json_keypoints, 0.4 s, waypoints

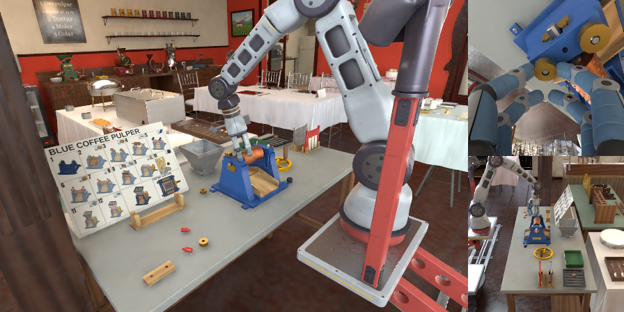R 740 40 181, -16 -20 -97, 79 -61 0, 22, tips 18 -19 147, 18 19 147, -18 10 144, -18 -11 144. Base. Camera 107 699 550, 67 -64 -38, -70 -71 -3
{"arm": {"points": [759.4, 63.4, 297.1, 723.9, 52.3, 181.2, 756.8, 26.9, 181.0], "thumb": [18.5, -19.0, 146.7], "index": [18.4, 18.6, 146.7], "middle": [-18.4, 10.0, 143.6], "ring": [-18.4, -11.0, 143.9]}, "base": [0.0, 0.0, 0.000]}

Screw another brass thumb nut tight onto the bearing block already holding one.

{"arm": {"points": [766.0, 50.3, 296.1, 735.4, 66.9, 180.4, 732.8, 40.2, 180.4], "thumb": [18.4, -10.1, 143.6], "index": [19.4, 4.3, 142.6], "middle": [-18.4, 5.9, 142.6], "ring": [-18.4, -7.0, 142.8]}, "base": [0.0, 1.1, 0.000]}
